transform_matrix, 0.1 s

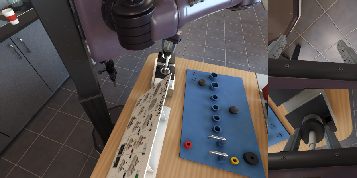R 371 44 966, 0 0 -100, -54 84 0, 48. L 60 331 543, 0 0 -100, 0 100 0, 110. Base. Camera -48 -532 1478, 20 59 -78, 93 -36 -3
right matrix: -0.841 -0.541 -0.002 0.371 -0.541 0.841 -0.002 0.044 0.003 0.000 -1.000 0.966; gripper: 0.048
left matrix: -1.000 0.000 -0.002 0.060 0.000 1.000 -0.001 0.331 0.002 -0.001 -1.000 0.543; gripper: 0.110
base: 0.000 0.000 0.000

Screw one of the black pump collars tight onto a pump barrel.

right matrix: -0.841 -0.542 -0.003 0.370 -0.542 0.841 -0.003 0.044 0.004 -0.001 -1.000 0.966; gripper: 0.060
left matrix: -1.000 0.000 -0.001 0.060 0.000 1.000 0.000 0.330 0.001 0.000 -1.000 0.543
